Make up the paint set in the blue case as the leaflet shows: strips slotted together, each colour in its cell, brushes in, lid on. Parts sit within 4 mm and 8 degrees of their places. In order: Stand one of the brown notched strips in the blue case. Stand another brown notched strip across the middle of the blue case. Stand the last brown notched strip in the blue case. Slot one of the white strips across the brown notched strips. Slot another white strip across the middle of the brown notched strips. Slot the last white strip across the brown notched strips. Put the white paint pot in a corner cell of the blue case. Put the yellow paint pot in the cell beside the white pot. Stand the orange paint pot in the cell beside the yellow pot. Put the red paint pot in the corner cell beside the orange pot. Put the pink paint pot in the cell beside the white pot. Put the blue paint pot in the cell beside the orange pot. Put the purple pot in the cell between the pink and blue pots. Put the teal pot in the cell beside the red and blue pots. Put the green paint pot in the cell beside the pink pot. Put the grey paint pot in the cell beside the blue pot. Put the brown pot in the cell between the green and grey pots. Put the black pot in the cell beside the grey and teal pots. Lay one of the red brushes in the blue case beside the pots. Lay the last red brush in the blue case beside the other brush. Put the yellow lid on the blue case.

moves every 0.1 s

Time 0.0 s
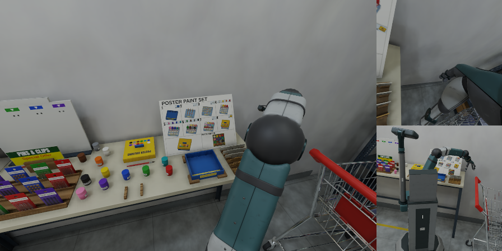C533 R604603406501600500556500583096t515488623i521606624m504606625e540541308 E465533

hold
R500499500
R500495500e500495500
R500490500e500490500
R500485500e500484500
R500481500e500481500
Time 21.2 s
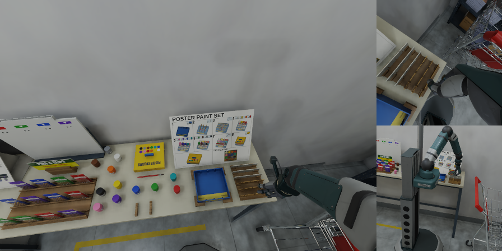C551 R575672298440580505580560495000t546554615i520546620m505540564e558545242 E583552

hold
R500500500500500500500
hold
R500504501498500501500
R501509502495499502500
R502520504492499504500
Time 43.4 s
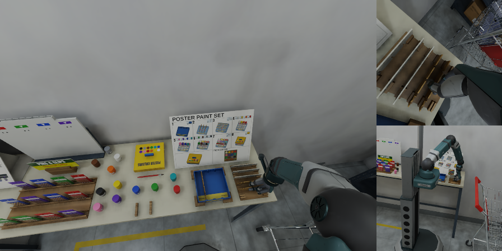C551 R575693307435575492575564485000t545554615i521545619m505540564e564567259 E583552

hold
Rt482501501
Rt482503498
Rt481501499
Rt480501499
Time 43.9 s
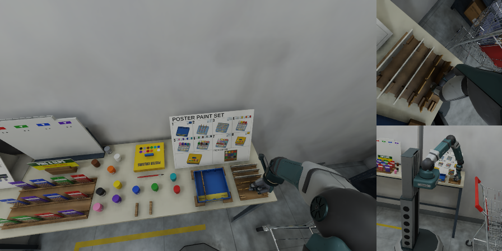C551 R575693307435575492575564485000t534553616i520545619m505540564e564567259 E583552

Rt481505497i500500501
Rt482507497
Rt482509496i501501501
hold
R500500499500500500500
R500500499
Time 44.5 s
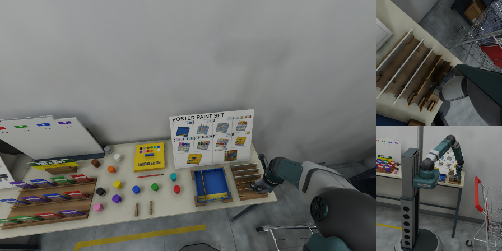C551 R575693307435575492575564486000t534554616i520545620m505540564e564567259 E583552

R500499499
R500490499
R499481499500499500500
R495476500501494501500
R490478502501489501500
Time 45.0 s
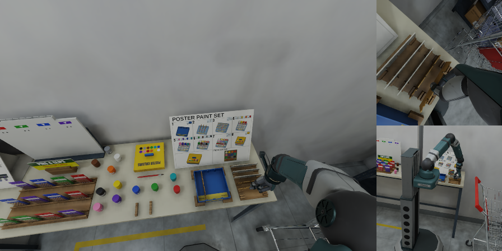C551 R574686307435575489576565490000t534554616i520546620m505540564e562563257 E583552

R486485504502485501500
R484492504502483501500
R483496503502482502500
R483498503502482502500
R483500503502482501500
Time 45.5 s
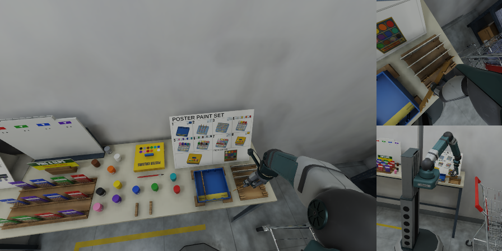C551 R565682308439574472573566516000t534554616i520546620m505540564e557560257 E583552

R483501503503482501500
R483501503503482501500
R483500503502482501500
R483500503502482501500
R483501503502482501500
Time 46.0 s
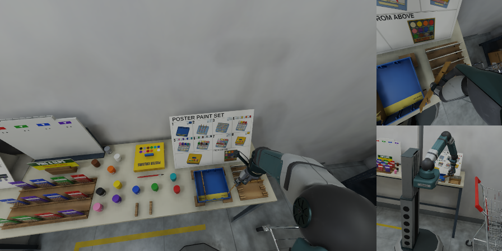C551 R557683310449575457563566541000t534554616i520545620m505540564e552560258 E583552

R482501502502482501500
R482501502502482501500
R482500503502482501500
R483500503502482501500
R482501503502482501500
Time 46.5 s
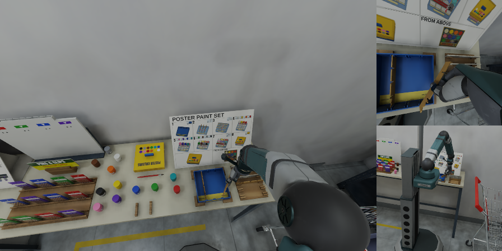C551 R548683311465576445545565561000t534554616i520545620m505540564e546560260 E583552

R482501502502482501500
R482501502502482501500
R482500502502482501500
R482501502502482501500
R482501502502482501500
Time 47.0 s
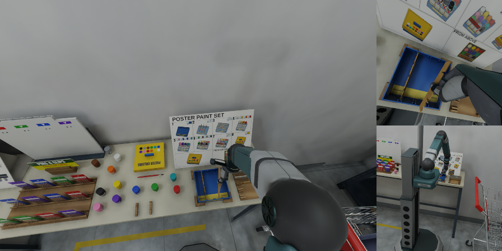C551 R539684312483577439522563574000t534554616i520545620m505540564e540560261 E583552

R483501502502483501500
R485500502502485501500
R488500501501489500500
R492500500501492500500
R496500500
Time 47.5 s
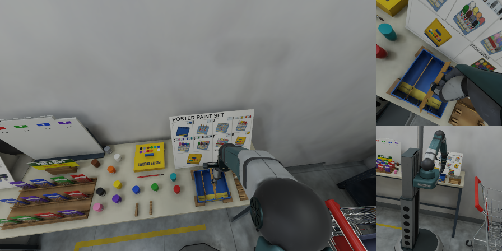C551 R533684312496579439505561579000t534554616i520545620m505540564e536560261 E583552

hold
R500500500500500500500
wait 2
R499501499
R499504499
R499506499
